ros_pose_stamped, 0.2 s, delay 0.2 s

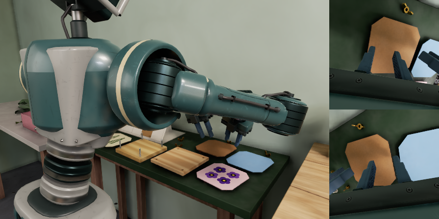R 578 -165 63, 27 27 -92, -9 -95 -31, 37. L 579 -44 60, 20 -32 -93, -8 -95 31, 38. Base. Camera -304 -538 434, 75 62 -25, 64 -77 -2
right_pose: {position: {x: 0.5783, y: -0.1647, z: 0.0628}, orientation: {x: -0.978, y: 0.065, z: -0.129, w: 0.148}}
right_gripper: {position: 0.0372}
left_pose: {position: {x: 0.5790, y: -0.0443, z: 0.0604}, orientation: {x: 0.981, y: -0.024, z: 0.103, w: 0.160}}
left_gripper: {position: 0.0378}
base: {forward: 0.0000, left: 0.0000, turn_left: 0.000}

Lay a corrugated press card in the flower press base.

right_pose: {position: {x: 0.5737, y: -0.1583, z: 0.0502}, orientation: {x: -0.980, y: 0.061, z: -0.124, w: 0.144}}
left_pose: {position: {x: 0.5824, y: -0.0359, z: 0.0477}, orientation: {x: 0.981, y: -0.023, z: 0.103, w: 0.164}}
base: {forward: 0.0001, left: 0.0000, turn_left: 0.000}
